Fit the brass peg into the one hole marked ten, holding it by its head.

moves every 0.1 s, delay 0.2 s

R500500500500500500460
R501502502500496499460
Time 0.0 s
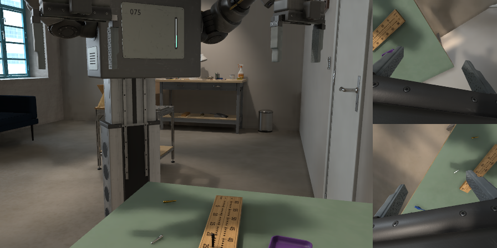C509 R453501399500600500587500549110e398425425 L561497442500600500587500548110e571424502

R504506504500490498460e499496502
R507511507501482497460e498500500
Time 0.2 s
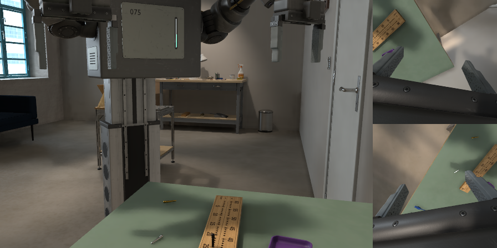C509 R453501399500600500587500549099e398425425 L561497442500600500587500548110e571424502

R510515509501474496460
R512518510501469494465
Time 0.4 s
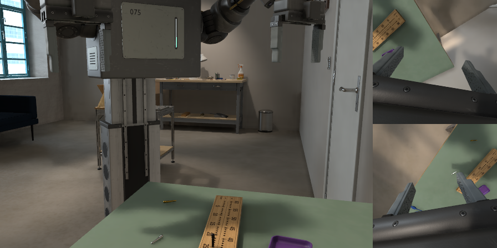C509 R454503400502600500583498556070e397425425 L561497441500600500587500548110e571424502

R512519510500468493500
R511518509499468493500
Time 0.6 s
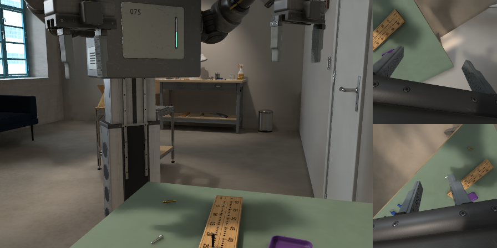C509 R456506402504600502570496572042e397426424 L561497442500600500587500549110e571424502

R511518509499469493500
R512517509498469493500
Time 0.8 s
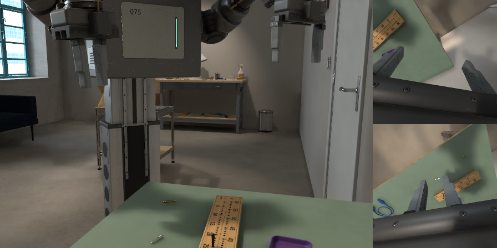C509 R458510404509600503551493586028e396428423 L561497441500600500587500549110e571424502

R512518508497469493500e498508498
R512517507497468493500
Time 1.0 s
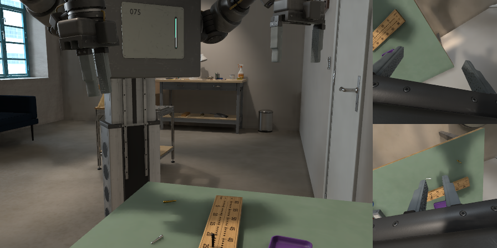C509 R461513406513599505531491595028e395431422 L561497442500600500587500549110e571424502

R511517508497469493500
R511517508496469492500
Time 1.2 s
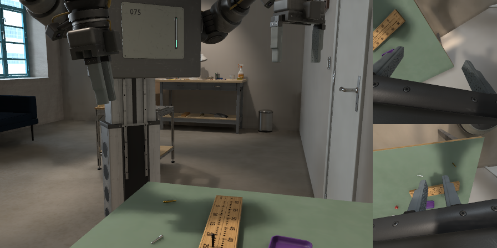C509 R463517408516599506509493599028e395433422 L561497442500600500587500549110e571424502

R511517507495469491500
R512517507494469491500
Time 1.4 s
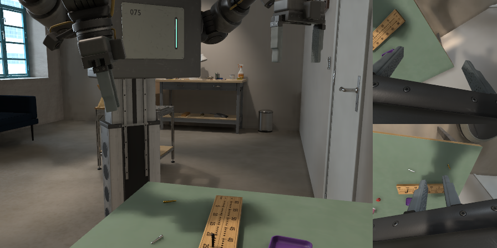C509 R466521409520598508486495599028e395435421 L561497442500600500587500549110e571424502

R512517507494470492500e500509497
R511517507493470492500e501507498
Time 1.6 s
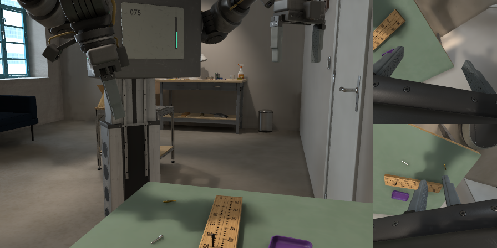C509 R468524411524597509464500593028e394438421 L561497442500600500587500549110e571424502

R512515506493470491500
R511515507492470491500
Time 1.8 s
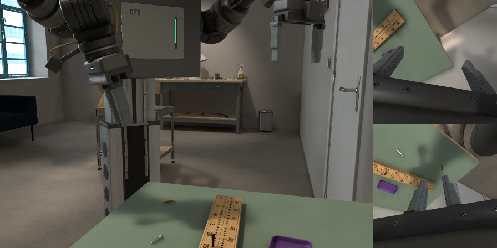C509 R470528412527596510446507584028e394440420 L561497441500600500587500548110e571424502

R511515506491470490500
R511515506491470490500
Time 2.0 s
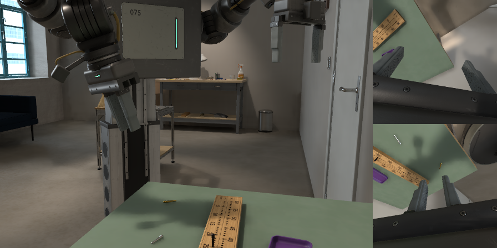C509 R473531413531594512430515570028e395441420 L561497442500600500587500549110e571424502

R510515506491471490500
R511514506490471490500
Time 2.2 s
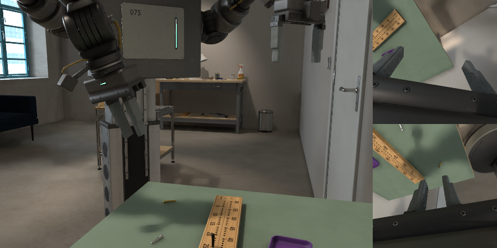C509 R475534415535593513418524552028e395444419 L561497442500600500587500549110e571424502

R510514506489471490500e502508498
R510513506488472490500
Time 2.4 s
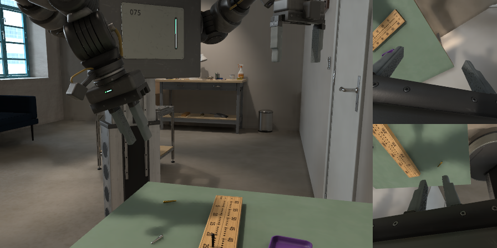C509 R477537416538591514411532532028e395446418 L561497442500600500587500549110e571424502

R509513507488472489500
R509513507488472489500
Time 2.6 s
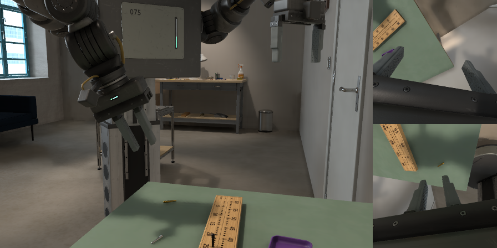C509 R479540417542590515409540510028e395448418 L561497441500600500587500549110e571424502

R508513506487472489500
R508513506487473489500
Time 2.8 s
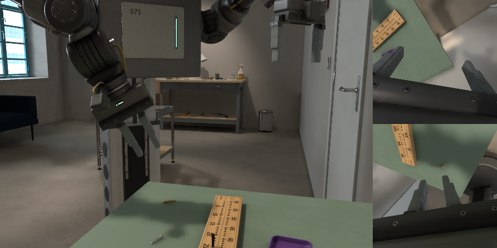C509 R481543418545588516413547489028e396450418 L561497442500600500587500549110e571424502

R508513506486473489500
R507511506486474488500
